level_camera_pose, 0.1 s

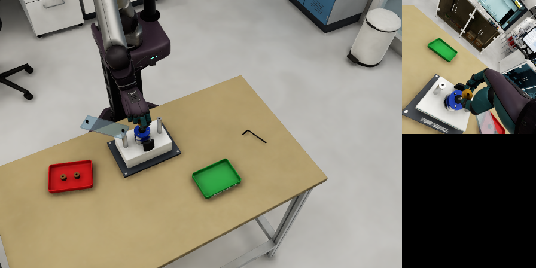R -145 1082 851, 0 100 0, 50 -1 -87, 21, tips 16 27 124, 23 63 125, 6 64 126, -10 43 56, -22 42 51. Base. Camera 1255, 4 80 60, 100 -5 0
R464770463500600500550499413021t500500500i500500500m500500500r500500500l500500500 B500500500

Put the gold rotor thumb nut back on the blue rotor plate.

R463774464500600500549500413006t501517495i499493498m500490496l500500501
